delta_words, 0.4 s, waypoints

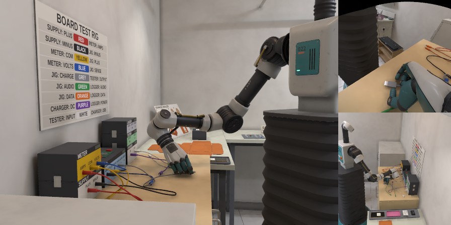R 75 327 1083, 42 90 13, 29 0 -96, 14, tips 17 26 106, 17 68 107, 7 44 74, -10 40 66, -21 39 59. Base. Camera 1198, 0 8 100, 100 1 0

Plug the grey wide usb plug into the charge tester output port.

R right 2 down 10 tipaway 0 close 1t500502500i500498501m500500500r500500499l500500500 B500500500
